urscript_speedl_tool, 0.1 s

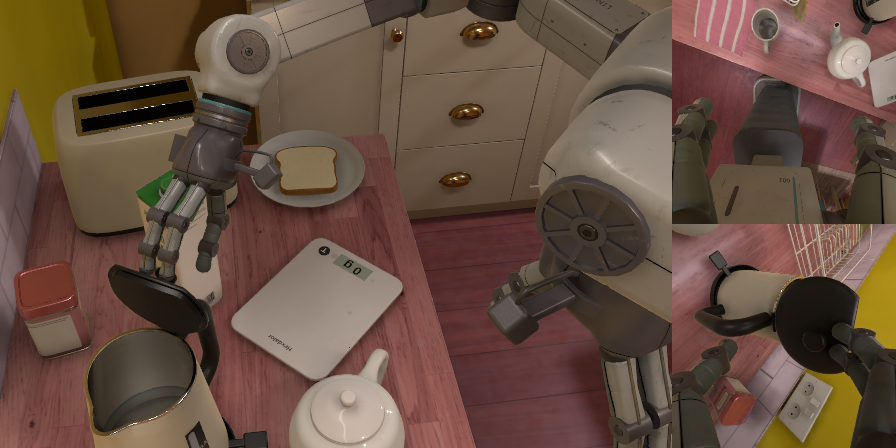R -161 643 562, -27 72 -64, -28 -69 -66, 91, tips 0 -54 145, 12 53 147, -12 53 147. L 161 455 290, 0 100 0, -44 0 90, 126, tips 0 75 145, 12 -74 147, -12 -74 147. Camera 1834, 1 72 69, 100 -1 0

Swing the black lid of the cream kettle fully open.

speedl(in_tool([0.002, 0.076, -0.093, 0.00, 0.00, 0.00]), a=5) # right
rq_move(45) # right
set_thumb([0.000, 0.000, 0.000]) # right
set_index([0.000, 0.000, 0.000]) # right
set_middle([0.000, 0.000, 0.000]) # right
speedl(in_tool([0.000, 0.000, 0.000, 0.00, 0.00, 0.00]), a=5) # left
rq_move(0) # left
set_thumb([0.000, 0.000, 0.000]) # left
set_index([0.000, 0.000, 0.000]) # left
set_middle([0.000, 0.000, 0.000]) # left
